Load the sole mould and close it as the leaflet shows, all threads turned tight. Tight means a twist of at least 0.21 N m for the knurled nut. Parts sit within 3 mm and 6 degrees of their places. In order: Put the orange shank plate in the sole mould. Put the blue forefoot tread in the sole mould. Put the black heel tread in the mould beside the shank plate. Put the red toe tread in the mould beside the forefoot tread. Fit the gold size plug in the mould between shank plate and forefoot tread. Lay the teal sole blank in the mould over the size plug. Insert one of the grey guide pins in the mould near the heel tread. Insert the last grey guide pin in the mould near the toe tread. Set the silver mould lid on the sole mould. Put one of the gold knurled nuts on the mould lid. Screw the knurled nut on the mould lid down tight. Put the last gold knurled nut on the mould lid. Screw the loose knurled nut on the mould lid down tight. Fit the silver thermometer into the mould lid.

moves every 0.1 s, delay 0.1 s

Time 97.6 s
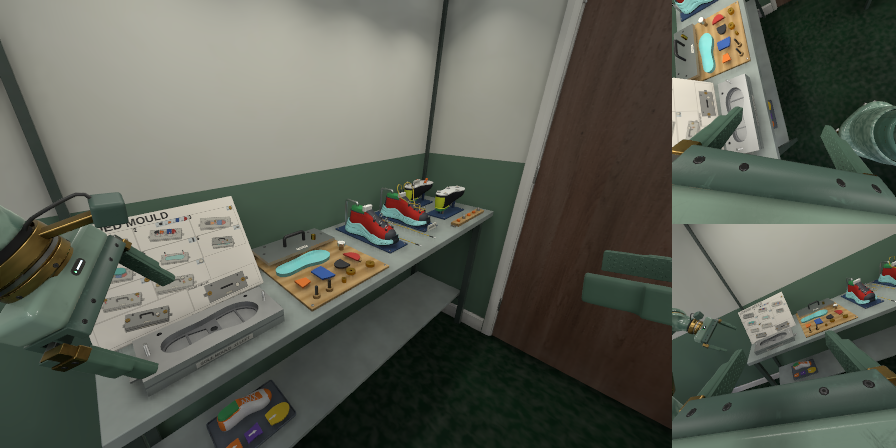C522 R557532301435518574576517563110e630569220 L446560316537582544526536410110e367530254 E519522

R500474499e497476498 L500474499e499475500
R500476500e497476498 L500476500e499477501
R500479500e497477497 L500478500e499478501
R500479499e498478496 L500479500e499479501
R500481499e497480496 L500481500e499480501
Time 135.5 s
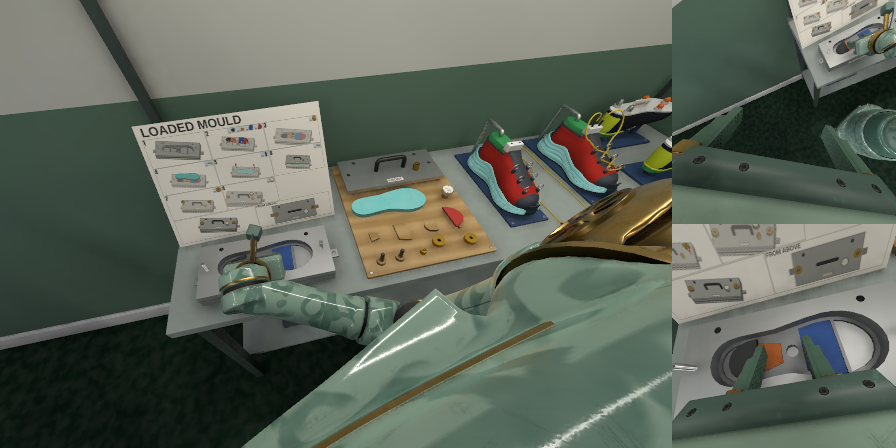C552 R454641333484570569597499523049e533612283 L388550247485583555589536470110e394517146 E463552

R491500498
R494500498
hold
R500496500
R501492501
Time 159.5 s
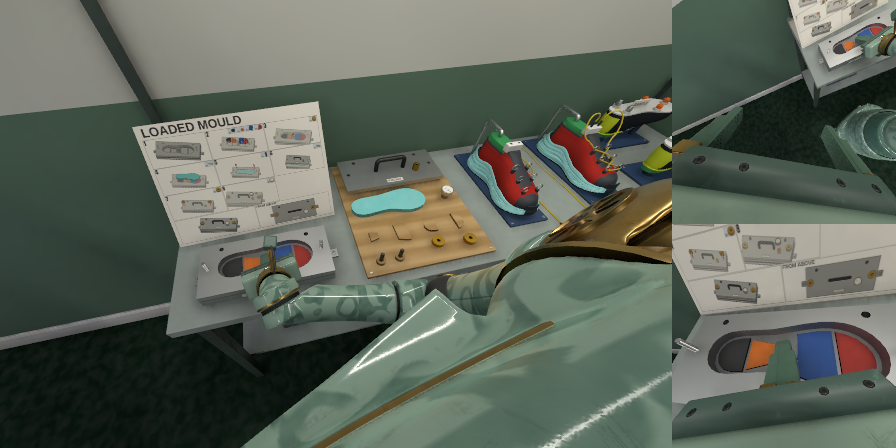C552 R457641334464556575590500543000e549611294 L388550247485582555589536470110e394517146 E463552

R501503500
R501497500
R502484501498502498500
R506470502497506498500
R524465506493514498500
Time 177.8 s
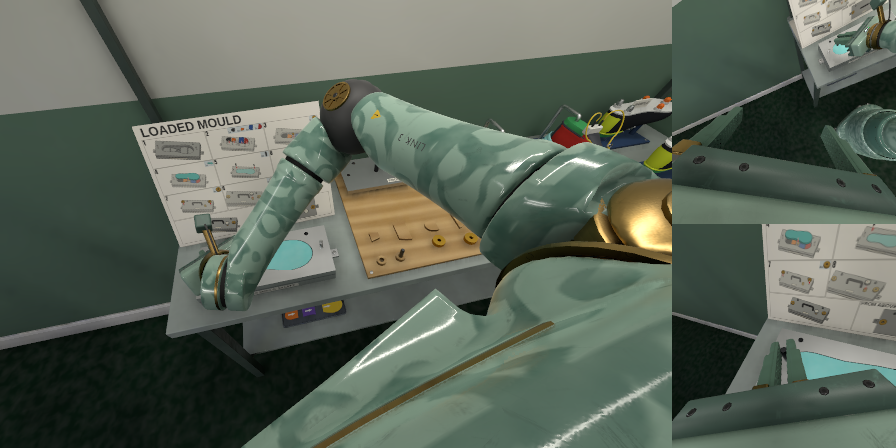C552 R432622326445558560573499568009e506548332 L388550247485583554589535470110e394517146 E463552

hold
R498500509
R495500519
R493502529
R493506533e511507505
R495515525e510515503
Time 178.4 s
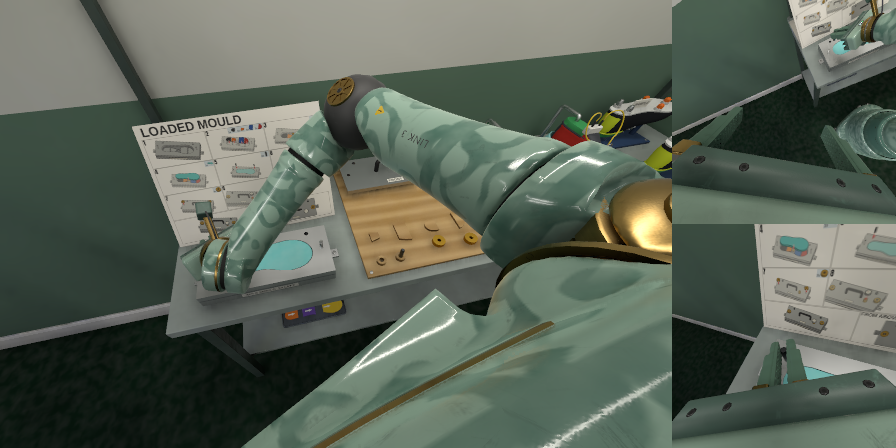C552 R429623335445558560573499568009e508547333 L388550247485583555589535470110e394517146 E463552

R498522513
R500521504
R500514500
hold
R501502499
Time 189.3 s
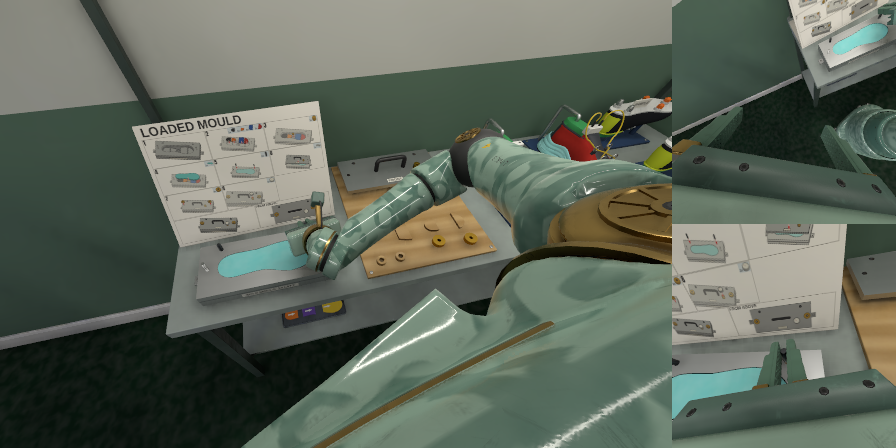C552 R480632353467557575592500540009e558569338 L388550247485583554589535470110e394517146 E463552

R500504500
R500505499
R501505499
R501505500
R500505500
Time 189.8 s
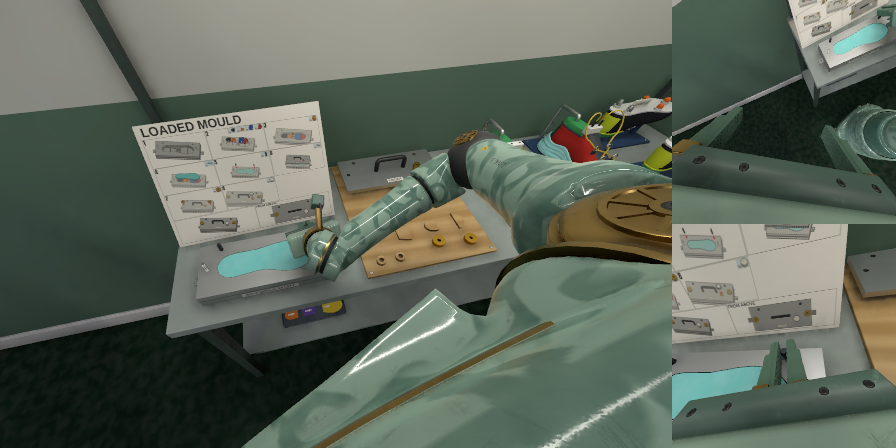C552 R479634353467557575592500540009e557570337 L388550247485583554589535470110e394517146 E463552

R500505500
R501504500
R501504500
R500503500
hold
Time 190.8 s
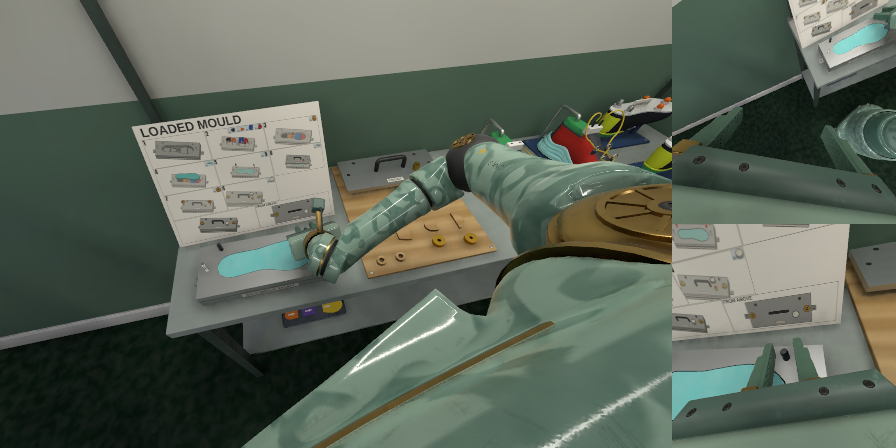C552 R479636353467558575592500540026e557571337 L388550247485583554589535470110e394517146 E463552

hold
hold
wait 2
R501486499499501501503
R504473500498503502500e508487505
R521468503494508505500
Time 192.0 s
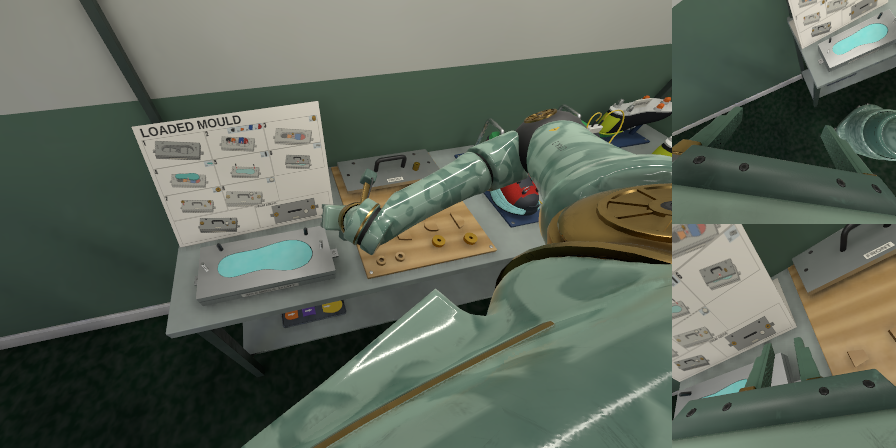C552 R507623356476568570595530504029e585558333 L388550247485583555589535470110e394517146 E463552

R560501510489523521500
R559500514491524522500
R555500522493524523500
R550499532495524524500
R539499544497523523500
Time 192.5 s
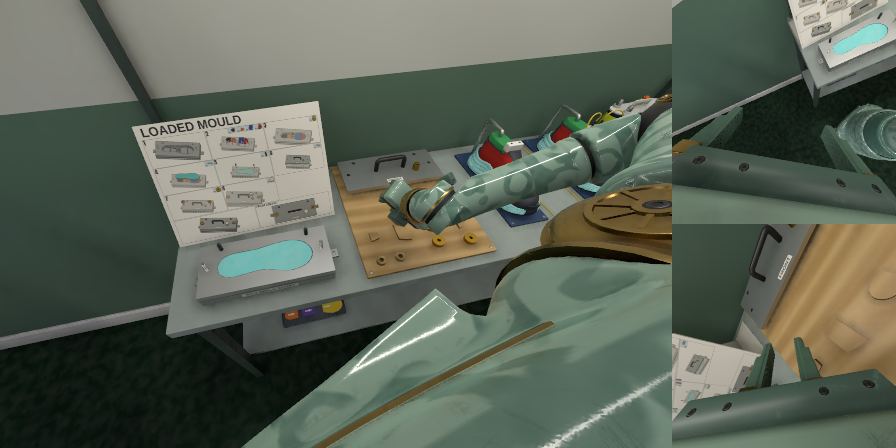C552 R534624364477569568572560464029e604545321 L388550247485582555589535470110e394517146 E463552

R528499553498523523500
R515499559500521521500
R505498561502519519500
R500498556503516516500
R499499546503512512500
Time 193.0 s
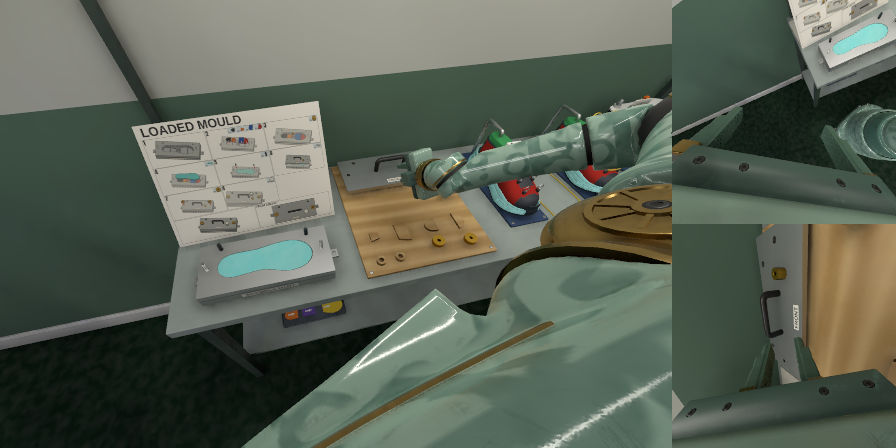C552 R545623396479560577523579444029e604546322 L388550247485583554589535470110e394517146 E463552

R499502532502507507500
R498504518e489506509
R498503508e493502506
hold
hold
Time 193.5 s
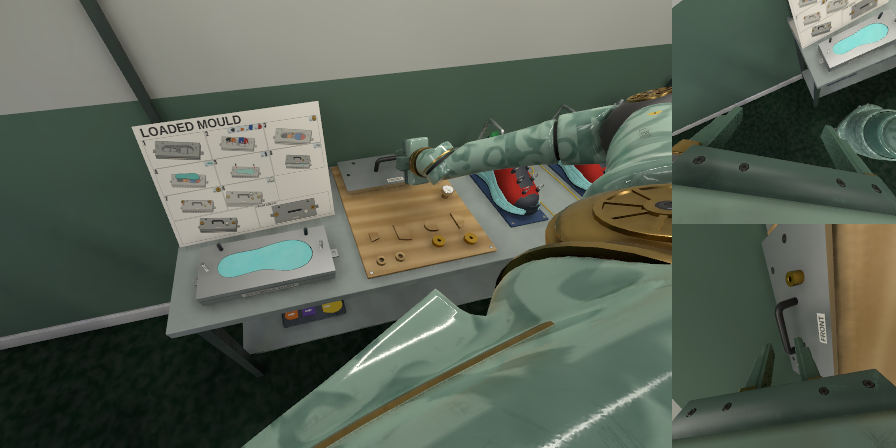C552 R544625406481558579514581444029e599548325 L388550247485583554589536470110e394517146 E463552

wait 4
R499501500
hold
hold
hold
R500503505
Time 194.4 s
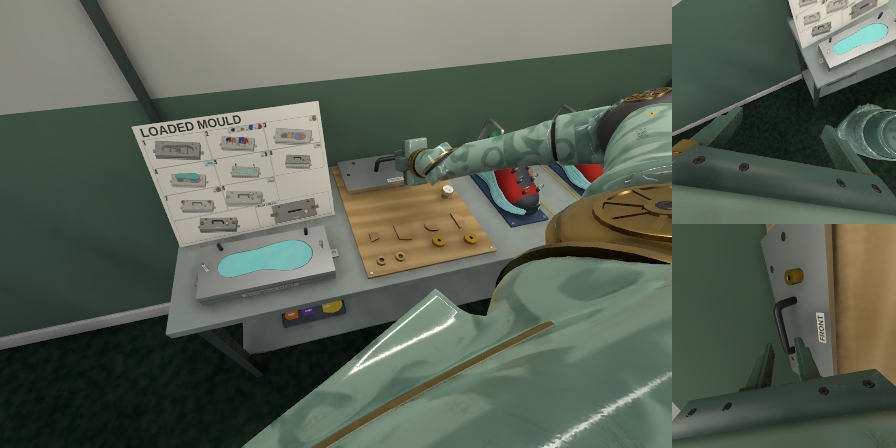C552 R544625405481558579514581444029e599549325 L388550247485583554589535470110e394517146 E463552

R498507512501501500500
R496512520
R495515524
R495514522
R495512518
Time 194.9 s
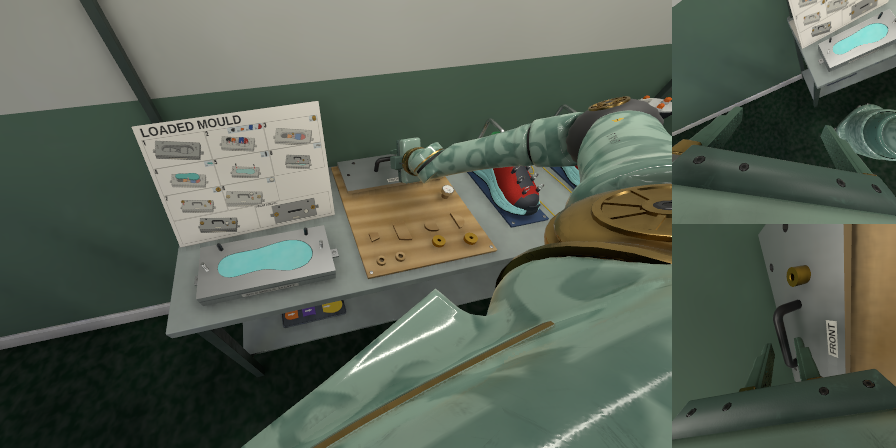C552 R542631415481557580514582444029e591555330 L388550247485583554589535470110e394517146 E463552

R497509513
R498506509
R499503504
hold
hold
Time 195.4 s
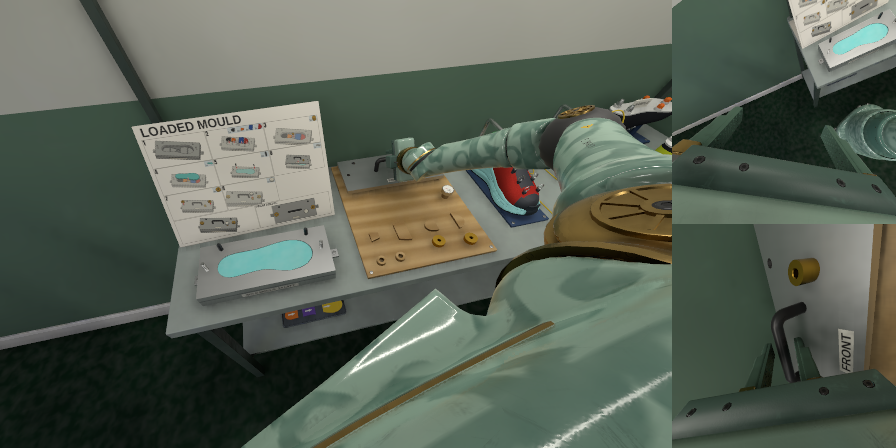C552 R541634420481557580514582444029e587558332 L388550247485583554589536470110e394517146 E463552

hold
R500500500500500500471
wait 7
R501498500
hold
hold
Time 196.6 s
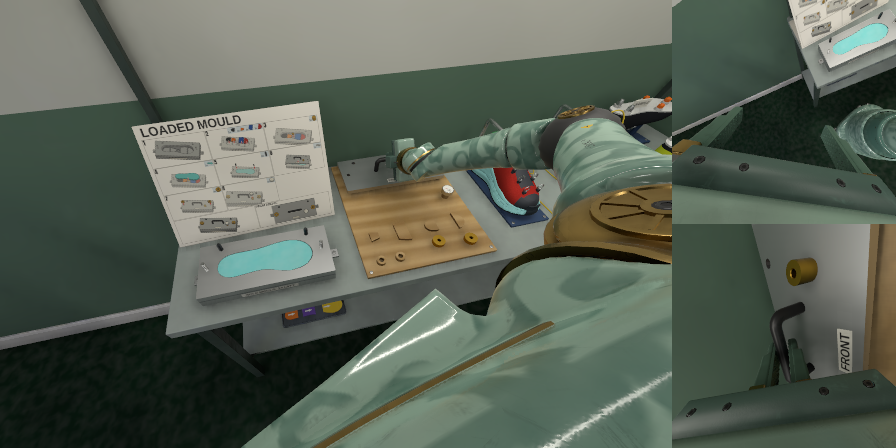C552 R541635419481557580513582444014e587558332 L388550247485583554589535470110e394517145 E463552

R501486497
R503474491
R506463476
R509459458
R512465448
R513474447501500501500
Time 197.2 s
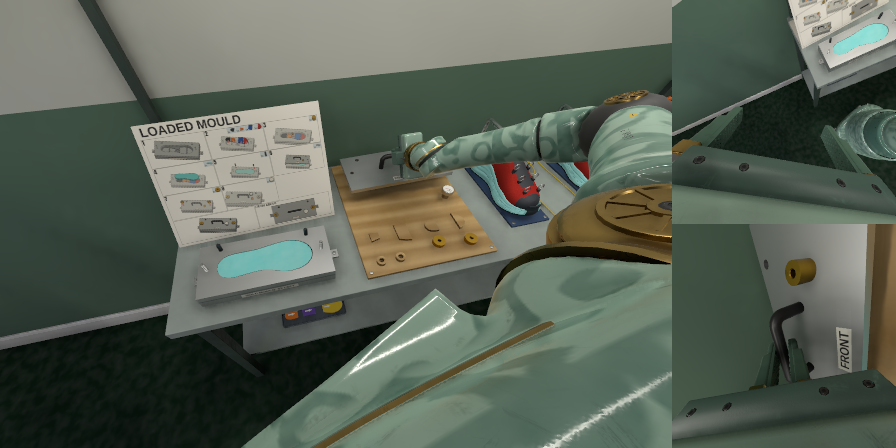C552 R543624409482558579514581443014e597549326 L388550247485583554589535470110e394517145 E463552

R514485446
R514491445
R513495443
R509495443
R497495444501500500500
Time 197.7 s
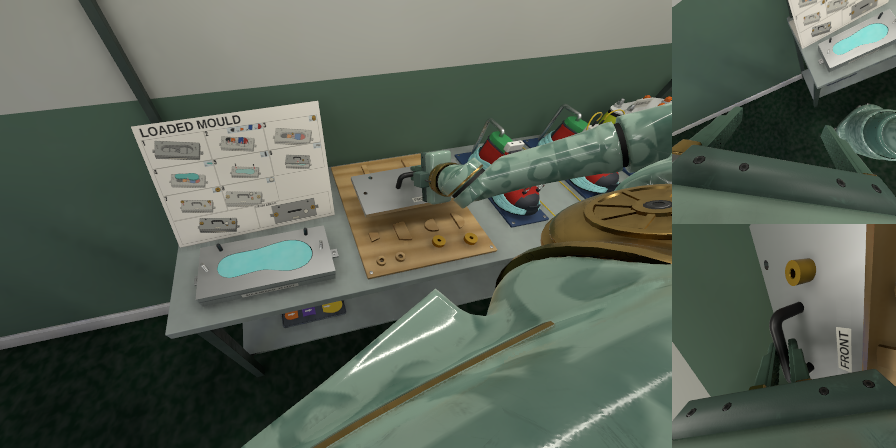C552 R552618378482558579513581443014e612537312 L388550247485583554589535470110e394517145 E463552

R483496447
R466497456501500501500
R453496467
R444496478e468535532
R440495485
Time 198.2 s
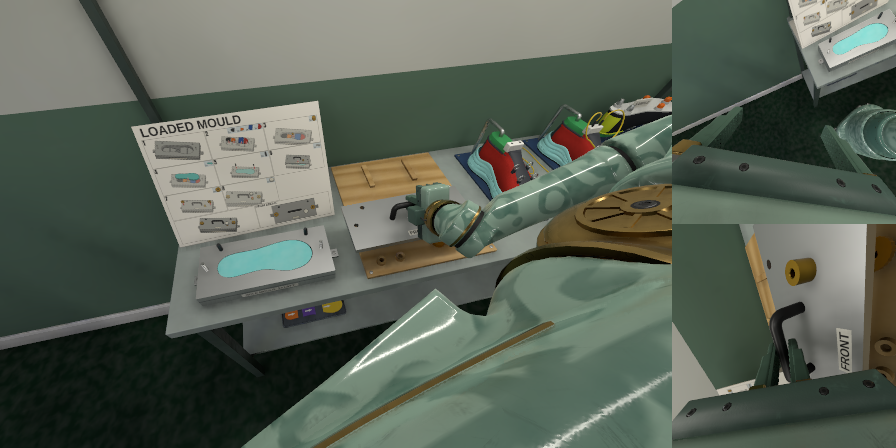C552 R541618356483558580513581443014e608543317 L388550247485583554589536470110e394517145 E463552

R439494490
R440495490
R441495490
R441495489e445530517
R441496489501498501500e443527512
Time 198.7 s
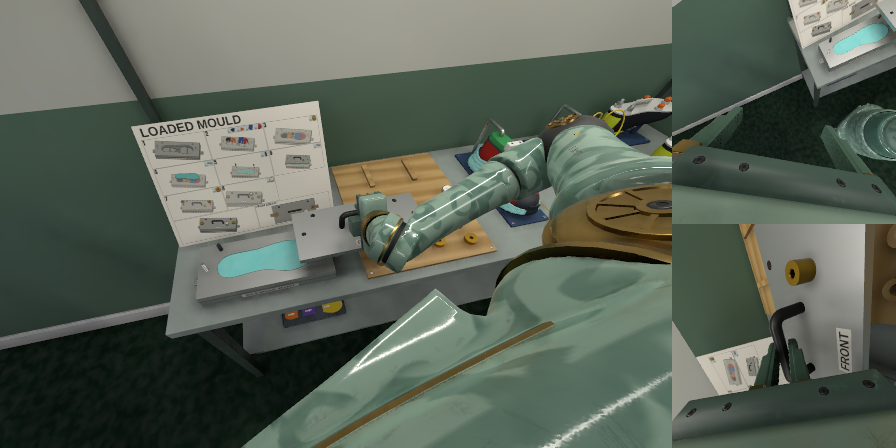C552 R510618351483558580513582444014e583562332 L388550247485583554589536470110e394517145 E463552

R443495490e445524506
R450495491e452520501
R458495492e459515498
R470496493e470509498
R481496495
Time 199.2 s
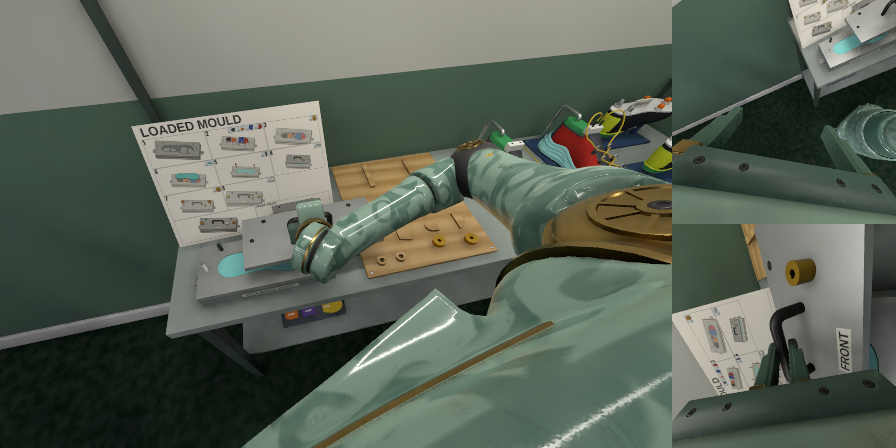C552 R480617346482557580513582444014e553575335 L388550247485583554589535470110e394517145 E463552

R491496497
hold
hold
hold
hold
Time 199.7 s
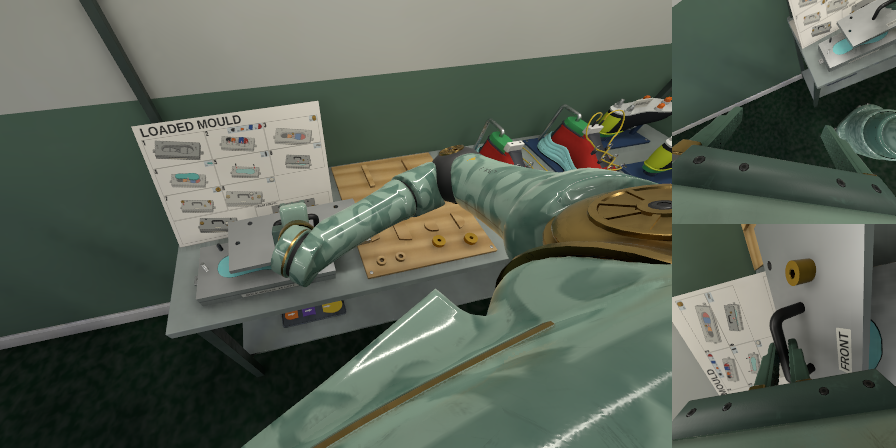C552 R477617345481557580513582444014e551576335 L388550247485583554589535470110e394517145 E463552

hold
R492497495501501500500
R483497490
R472497483502501501500
R467498480502501501500e463516486
R467497481502501501500e463513485
R473498484501501500500e470509486
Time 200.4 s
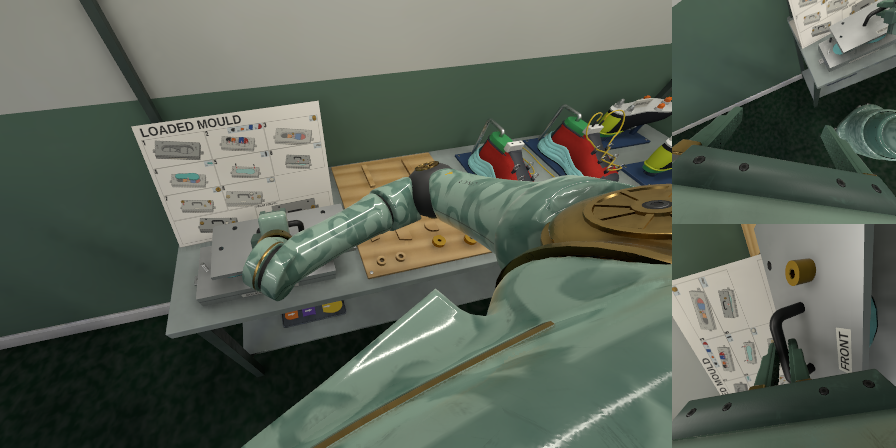C552 R466618340483555581512583446014e539582330 L388550247485583554589535470110e394517145 E463552

R482500488
R490501492501500500500
R496500496
R499498498
hold
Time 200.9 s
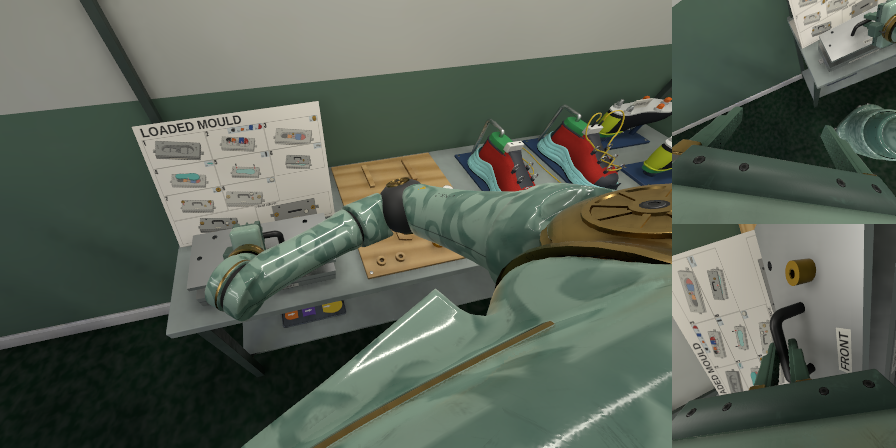C552 R457620336484555582511584447014e529585325 L388550247485583554589535470110e394517145 E463552

hold
hold
hold
R501496498
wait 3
R501497498
R501498498501500501500
R501499498
R501501498501500500500
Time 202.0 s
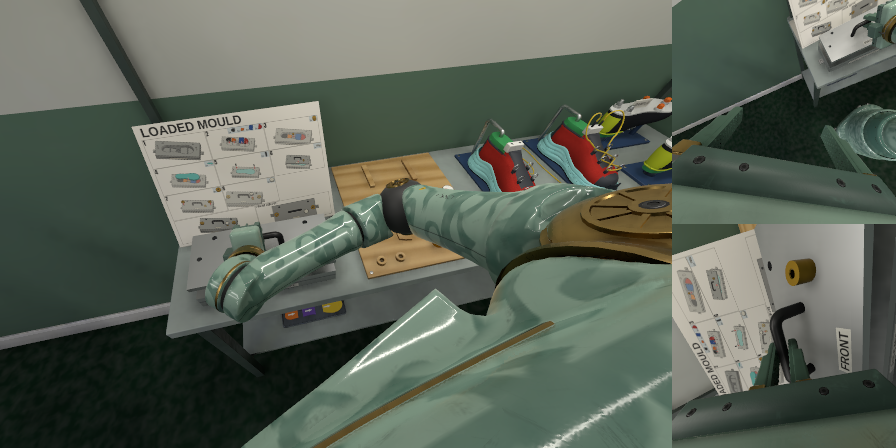C552 R457620335484554582511584447014e530585325 L388550247485583554589535470110e394517145 E463552

R501502499
R501502499
R501501499
R501502498
R500502498
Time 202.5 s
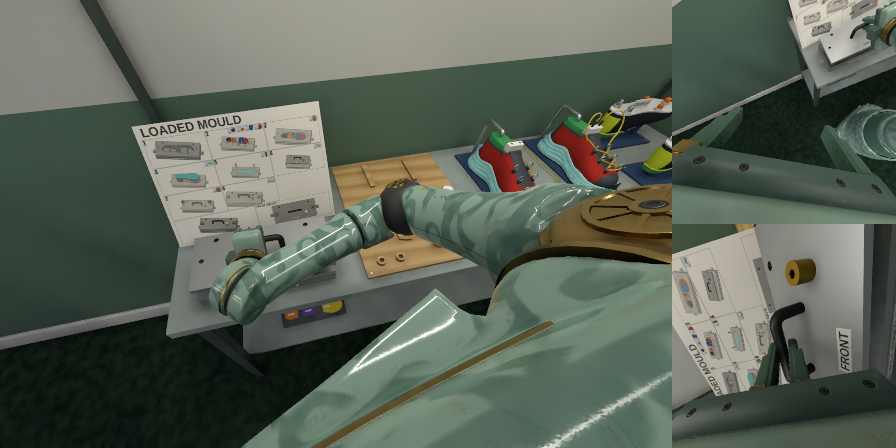C552 R458623335484554583511584447014e529586325 L388550247485583554589535470110e394517145 E463552

R500502498
R500502498
R501502498
R501502498
R501502498
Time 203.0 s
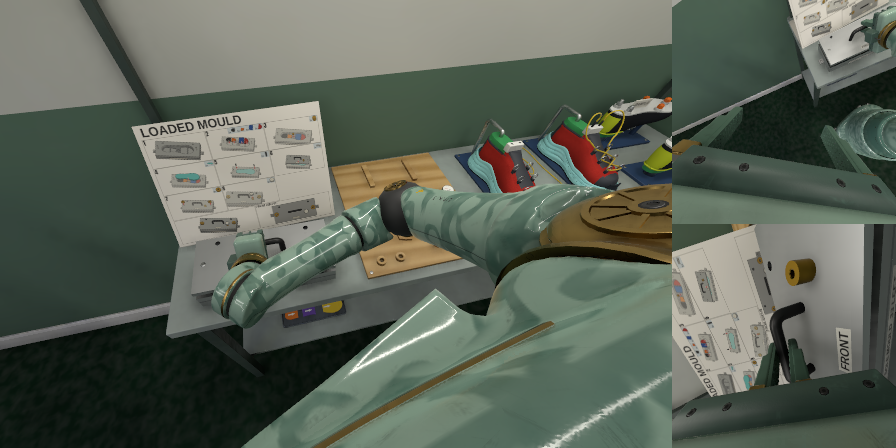C552 R457625335484554583511584447014e529586325 L388550247485583554589535470110e394517145 E463552

R501502499
R501502499
R501502499
R500502498
R500501498
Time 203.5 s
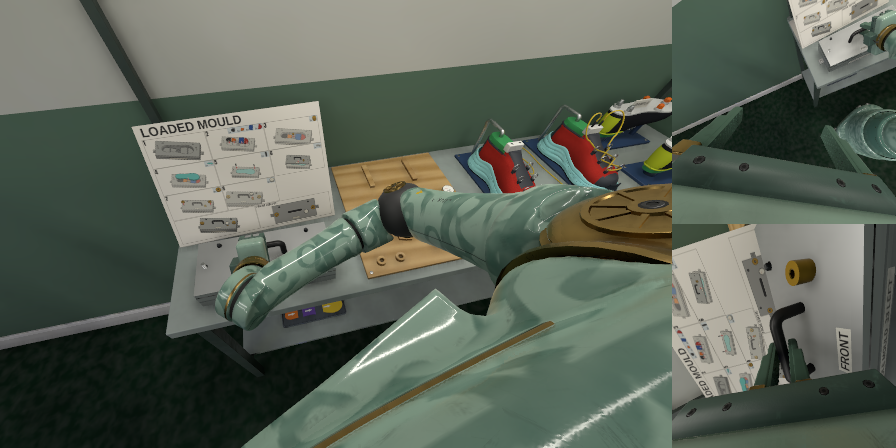C552 R457629335484554583511584447014e529586324 L388550247485583554589535470110e394517145 E463552

hold
hold
R501501499499500500516
R501499499
hold
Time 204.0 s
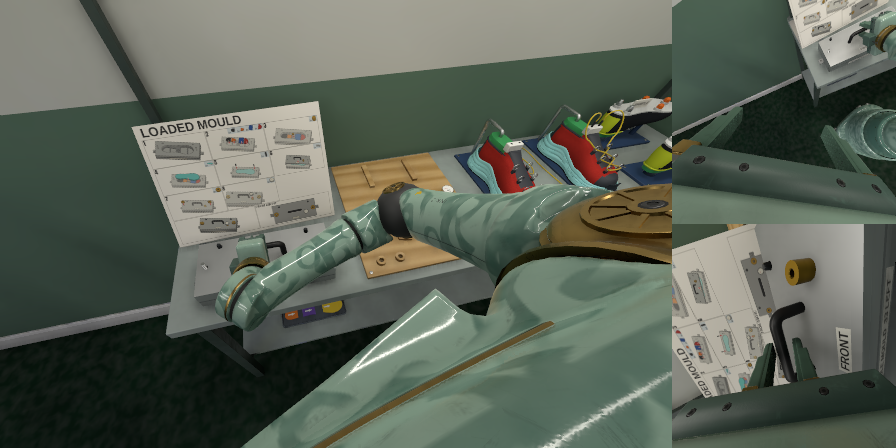C552 R457629335484554582511584447030e529586325 L388550247485583554589535470110e394517146 E463552

hold
hold
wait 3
R502492489500500500516e499505496
R507485478e503512491
R520483476497499499500e518515492
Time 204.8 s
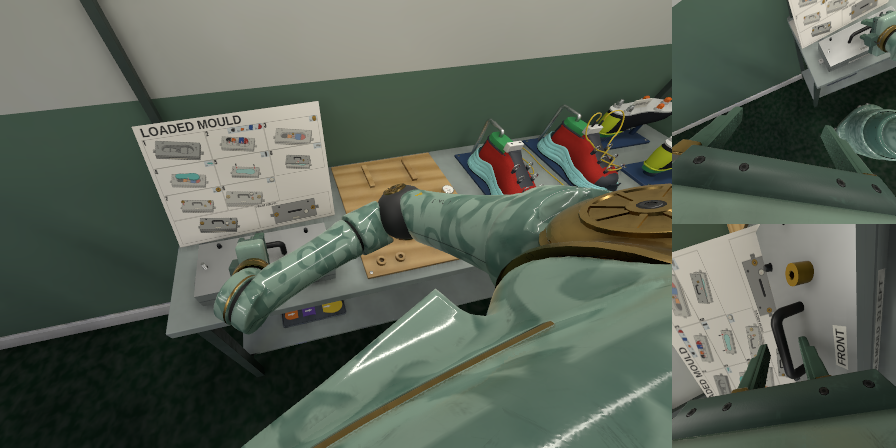C552 R459626331484555582511584446046e530588323 L388550247485583554589535470110e394517146 E463552

R536486483494498499500e534511498
R549493497491496498500e549496513
R556501509488495497500e558477525
R559504514486495496500e563463528
R560505514484495495500e567455523
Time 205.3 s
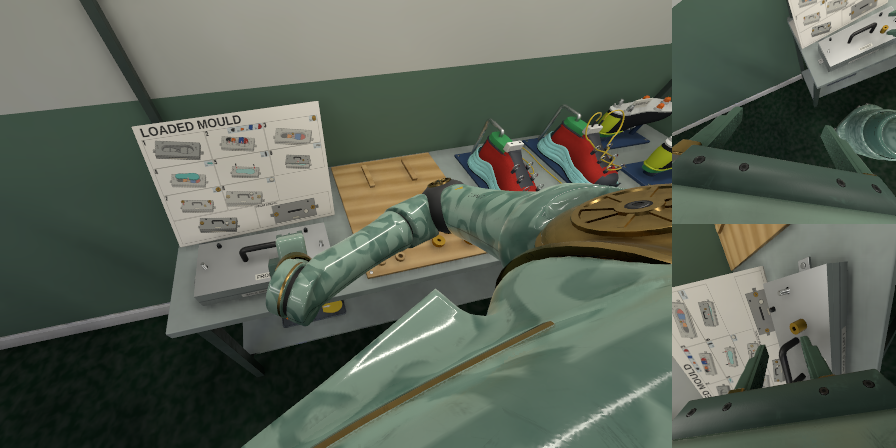C552 R483623329481569569519572433046e555582330 L388550247485583555589535470110e394517146 E463552

R560505513483494495500e571451513
R560504512482494494500e572448502
R561504512482494493500
R560504512482494493500
R560504512482493493500
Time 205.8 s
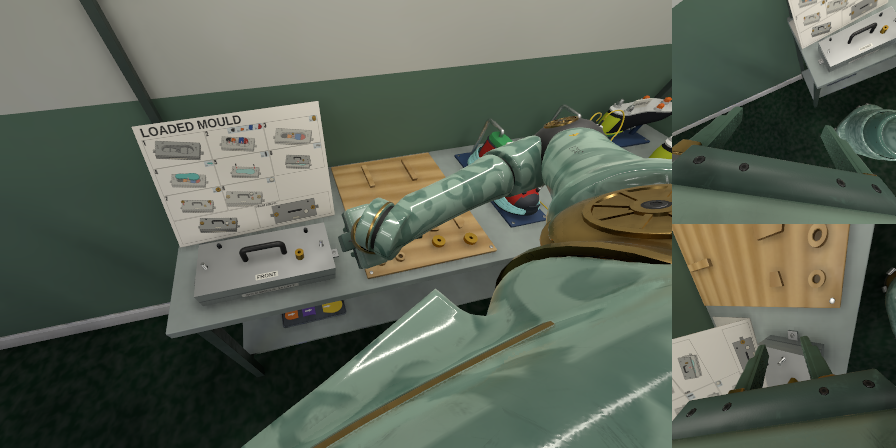C552 R511626335483588545533548419046e584562332 L388550247485582555589535470110e394517146 E463552

R561503513482493493500
R561502512483493493500
R560502512485494493500
R560503512486494493500
R558504512487494493500
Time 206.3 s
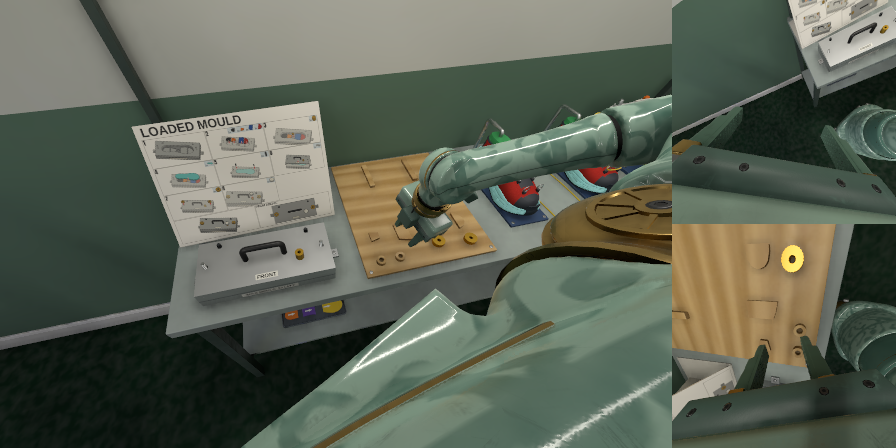C552 R544628342492598515547517413046e608540317 L388550247485582555589535470110e394517146 E463552

R550508511490495494500
R539514508493497495500
R522518504495498496500
R509517502
R502510500
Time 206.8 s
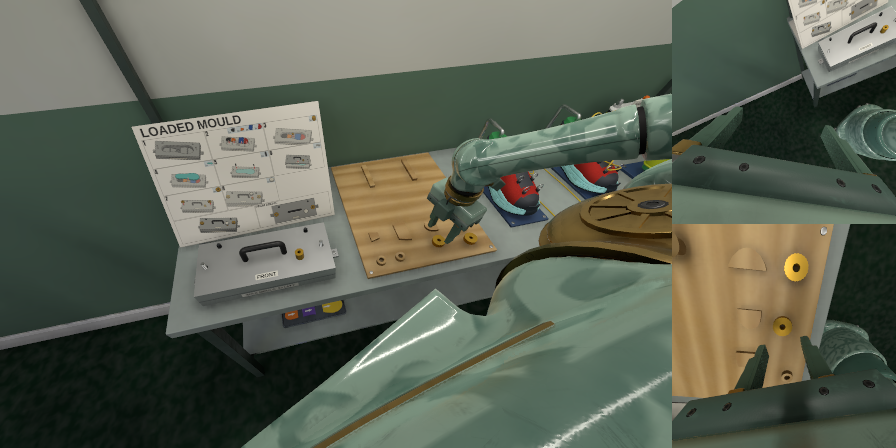C552 R564635346500600500553500415046e611536314 L388550247485583554589535470110e394517146 E463552

hold
hold
hold
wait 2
R499500501
hold
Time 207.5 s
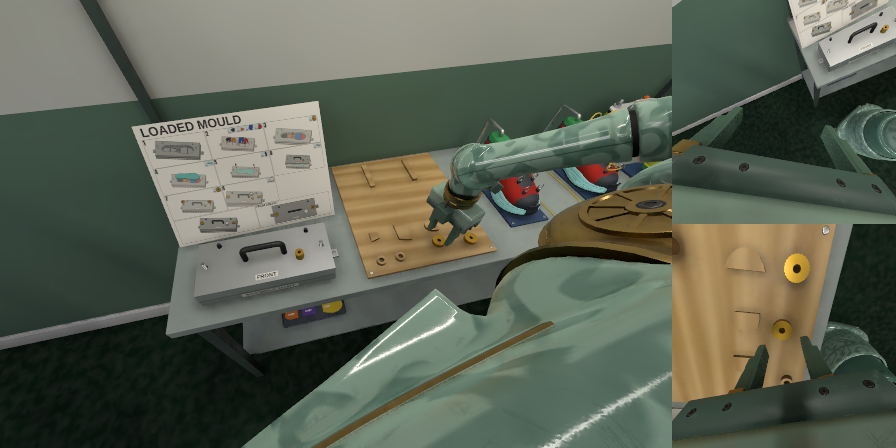C552 R564636346500600500553500415046e611536314 L388550247485583554589535470110e394517146 E463552

hold
hold
R504506502
R507513503
R508518503
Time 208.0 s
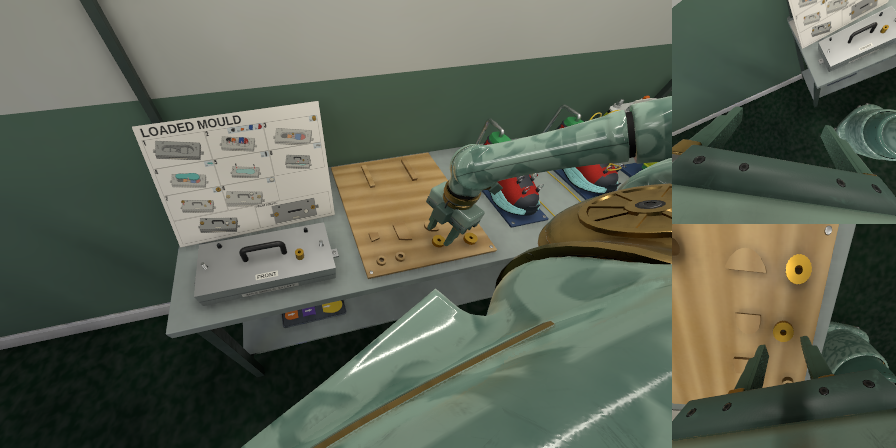C552 R565638347500600500553500415046e611537314 L388550247485583555589535470110e394517146 E463552

R506519502
R503517501
R500512500
R500506500500499500500
R500501500
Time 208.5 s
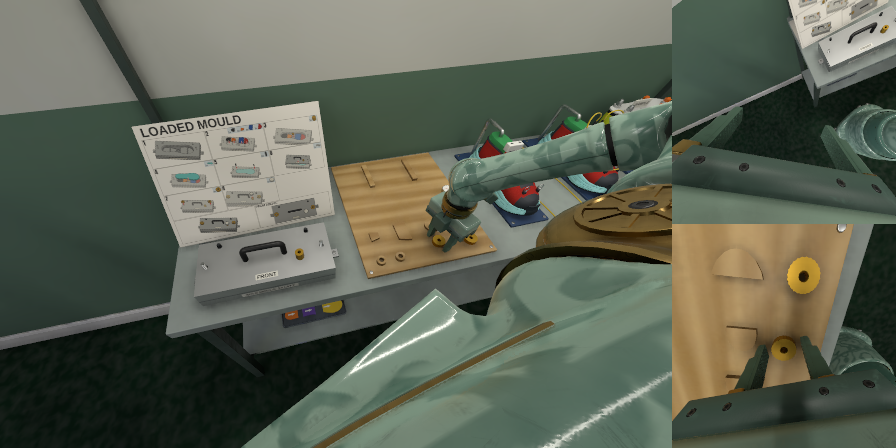C552 R566646348500600500553500415046e608541317 L388550247485583554589535470110e394517146 E463552

R500499500500500500500
hold
R500500500500500500460
R500500499500500500460
R500500499500500500465
hold
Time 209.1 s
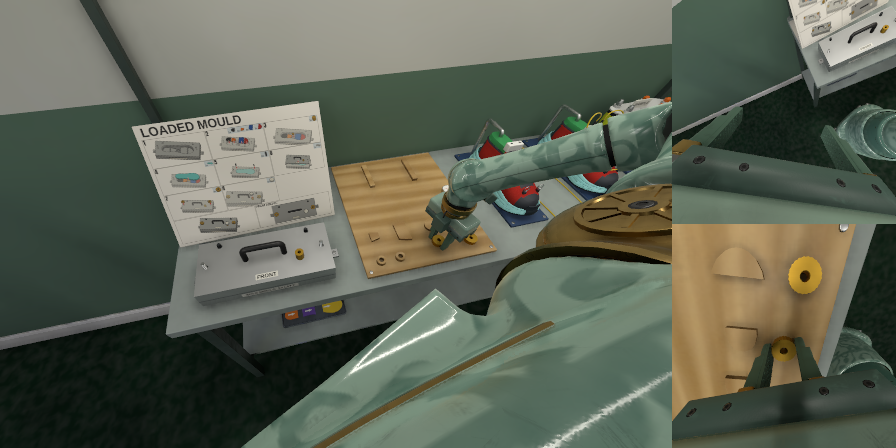C552 R566646348500600500553500416031e608541317 L388550247485583554589535470110e394517146 E463552

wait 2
R502485500500498500500
R502468501500495500500
R497453500500489500500
R488446498500483500500e512485484
R471454495500478500500
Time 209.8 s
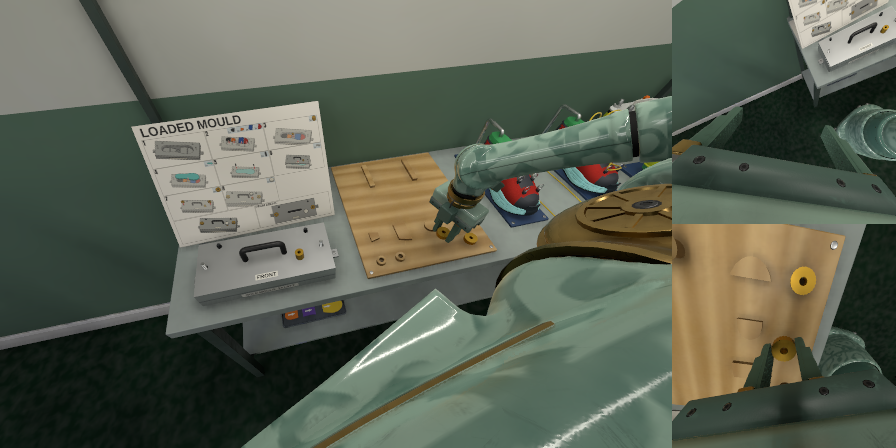C552 R566635348500600500560500420031e612535313 L388550247485583554589536470110e394517146 E463552

R454468492499476500500
R443484490499474499500
R438494491500472500500
R436500490500470500500
R437500489500470501500
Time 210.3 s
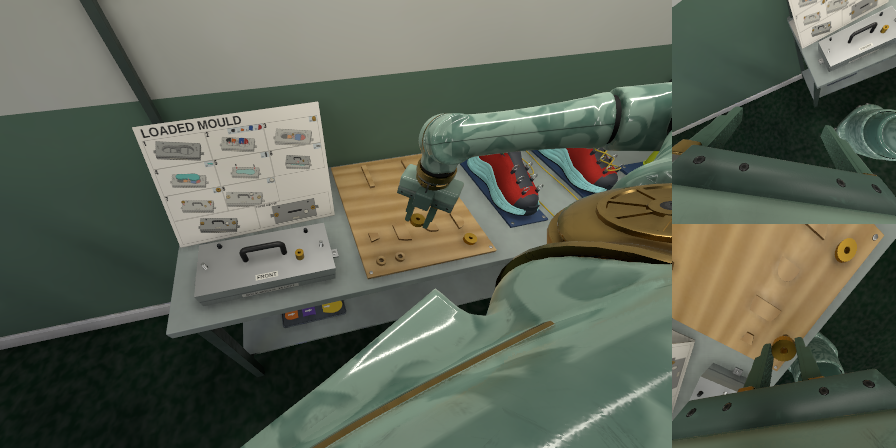C552 R543621344501600500589499454031e606541320 L388550247485583554589536470110e394517146 E463552

R437500489500469501500
R438499489500468501500
R437499489500467500500
R438500490500467500500
R438500490500467500500
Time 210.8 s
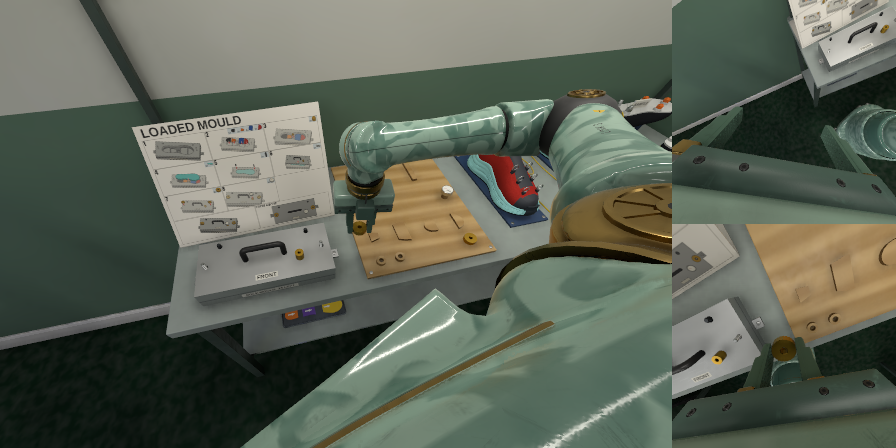C552 R506621338501600500598499517031e574557338 L388550247485583554589536470110e394517146 E463552

R438499489500468501500
R438499489500468501500
R438499489500468501500
R438500490500469501500
R438500490500471501500
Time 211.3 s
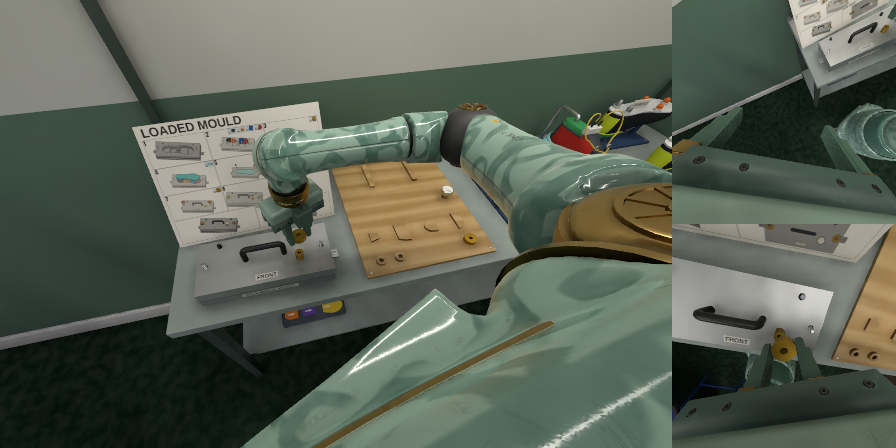C552 R477621333501600500575499566031e548562341 L388550247485583554589536470110e394517146 E463552

R438499490500472501500
R438499490500473501500
R438500490500475501500
R439501490500477501500
R447505491501482502500
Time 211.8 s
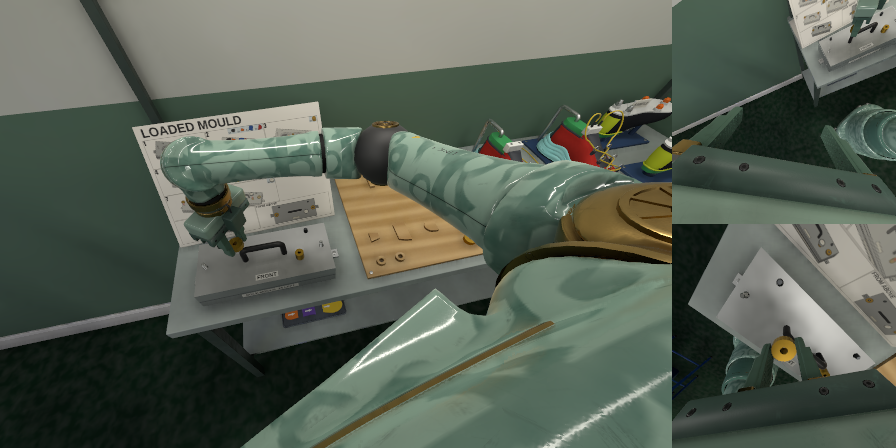C552 R444621328502600500533500594031e515564332 L388550247485583554589536470110e394517146 E463552

R459510493501486502500
R476515497501492501500
R491516500500497501500
R499512502
hold
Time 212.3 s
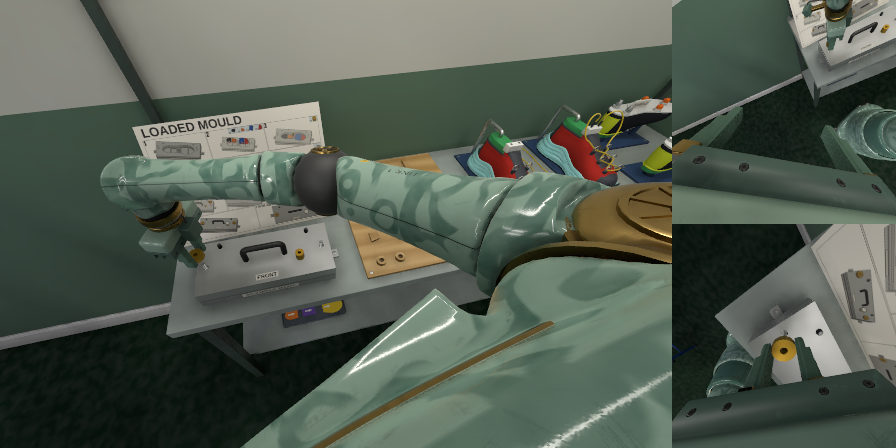C552 R425627324501600500511500599031e497566319 L388550247485583554589535470110e394517146 E463552

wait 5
R501499500
hold
hold
hold
R500503499
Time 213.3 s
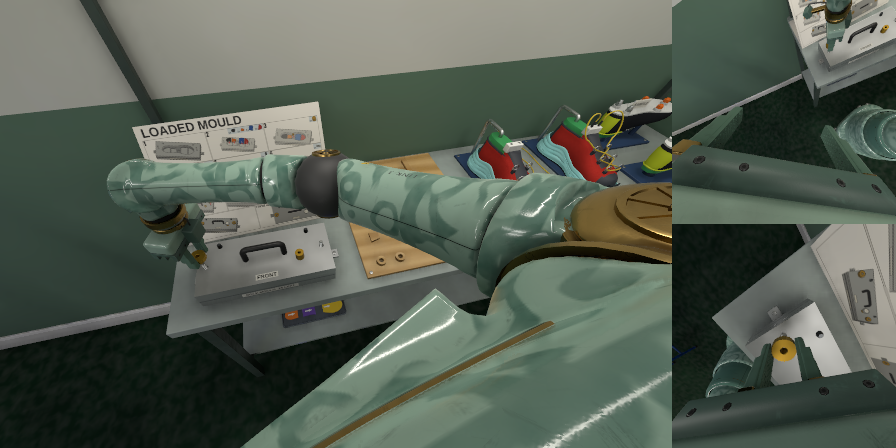C552 R425627325500600500512500599031e497566319 L388550247485583554589535470110e394517146 E463552

R500507499501500500500
R501507499
R501505500
hold
hold
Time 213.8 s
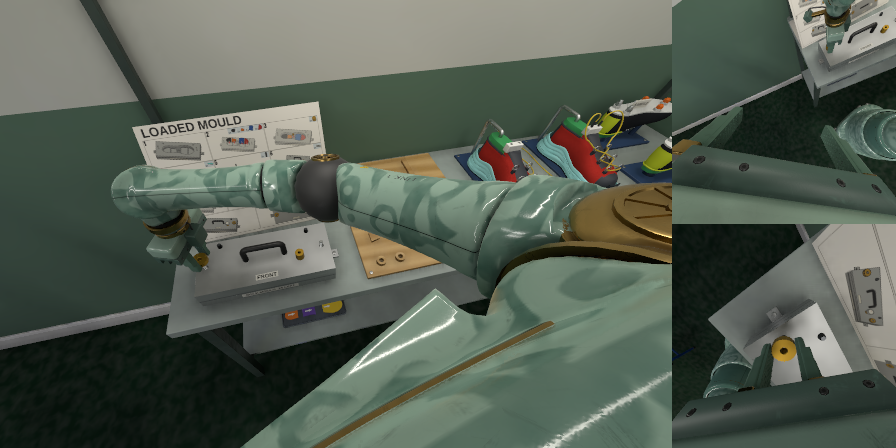C552 R425630325500600501512499599031e497567318 L388550247485583554589535470110e394517146 E463552

hold
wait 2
R500501500
R500503499
R500504499
R500504500
